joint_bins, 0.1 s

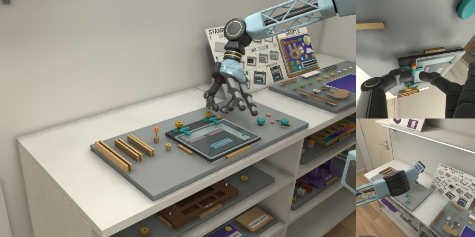R joints 27 70 61 84 -28 68 -162, 724 205 921, -37 41 -83, -92 -29 27, 13, tips 0 -19 157, 30 125 157, 0 17 160, -30 125 157. Torso joints 539. Base. Camera -283 802 1439, 83 -37 -43, -39 -92 3

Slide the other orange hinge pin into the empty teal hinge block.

127 124 126 131 128 124 136 23 128 128 128 128 128 128 128 128 128 128 128 128 128 128 128 128
